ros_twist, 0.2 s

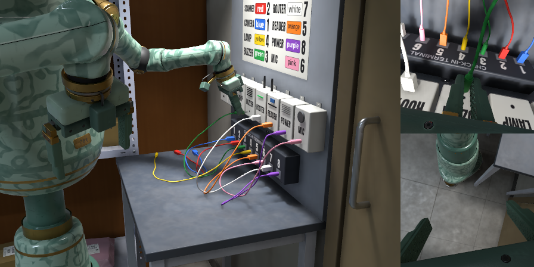R 358 -232 1165, -24 26 -93, 39 91 16, 110. L 346 556 1050, 28 24 -93, -64 77 1, 11. Base. Camera 766 -740 1394, -38 88 -30, 92 39 -2

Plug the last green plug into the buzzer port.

right_twist: {linear: {x: 0.000, y: 0.000, z: 0.000}, angular: {x: 0.00, y: 0.00, z: 0.00}}
right_gripper: {position: 0.110}
left_twist: {linear: {x: 0.012, y: 0.016, z: 0.003}, angular: {x: 0.00, y: 0.00, z: 0.00}}
left_gripper: {position: 0.000}
cmd_vel: {linear: {x: 0.000, y: 0.000}, angular: {z: 0.00}}
